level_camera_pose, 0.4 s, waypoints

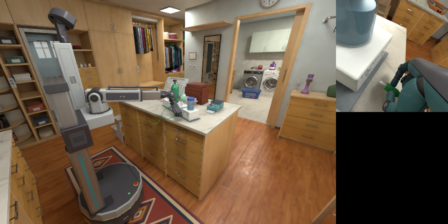R 86 561 1217, 4 96 27, 48 22 -85, 0, tips 18 36 104, 21 59 104, 7 32 69, -8 29 64, -18 31 56. Base. Camera 1475, -1 39 92, 100 3 0
R522640554504596527548522415000t500500500i500500500m500500500r500500500l500500500 B500500500

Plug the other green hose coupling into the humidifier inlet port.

R526640557500595532548528417000t503512492i500488492r500499498l501500501
